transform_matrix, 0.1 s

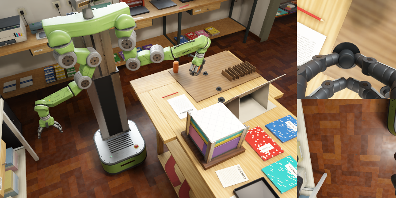R 128 -473 806, 2 -14 -99, 0 99 -14, 126, tips 18 -74 147, 18 74 147, -18 74 147, -18 -74 147. L 263 619 1036, -5 -10 -99, -42 91 -7, 16, tips 18 15 146, 18 -16 146, -18 -6 143, -18 6 143. Base. Camera 1333 -159 2070, -67 25 -70, 40 91 -6
right matrix: -1.000 0.000 0.024 0.128 -0.003 0.991 -0.136 -0.473 -0.024 -0.136 -0.990 0.806; gripper: 0.126; thumb: 0.018 -0.074 0.147; index: 0.018 0.074 0.147; middle: -0.018 0.074 0.147; ring: -0.018 -0.074 0.147
left matrix: -0.908 -0.417 -0.047 0.263 -0.411 0.906 -0.097 0.619 0.083 -0.069 -0.994 1.036; gripper: 0.016; thumb: 0.018 0.015 0.146; index: 0.018 -0.016 0.146; middle: -0.018 -0.006 0.143; ring: -0.018 0.006 0.143
base: 0.000 0.000 0.000

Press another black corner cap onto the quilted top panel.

right matrix: -1.000 0.000 0.024 0.128 -0.003 0.991 -0.135 -0.473 -0.024 -0.135 -0.991 0.806
left matrix: -0.905 -0.424 -0.042 0.314 -0.418 0.902 -0.106 0.596 0.083 -0.078 -0.993 1.045; gripper: 0.001; thumb: 0.018 0.000 0.140; index: 0.018 0.005 0.137; middle: -0.018 0.003 0.138; ring: -0.018 -0.003 0.138
